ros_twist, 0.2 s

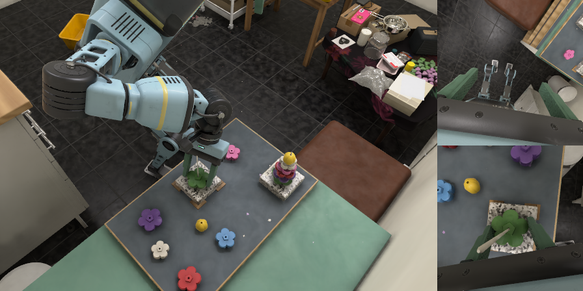R 434 -455 62, 0 -45 -89, -100 1 -1, 60. L 430 -34 345, 0 0 -100, 0 -100 0, 110. Base. Camera 648 -823 835, -22 52 -83, 90 43 2

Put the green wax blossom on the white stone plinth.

right_twist: {linear: {x: -0.001, y: 0.000, z: 0.008}, angular: {x: 0.00, y: 0.00, z: 0.00}}
right_gripper: {position: 0.074}
left_twist: {linear: {x: 0.000, y: 0.000, z: 0.000}, angular: {x: 0.00, y: 0.00, z: 0.00}}
left_gripper: {position: 0.110}
cmd_vel: {linear: {x: 0.000, y: 0.000}, angular: {z: 0.00}}
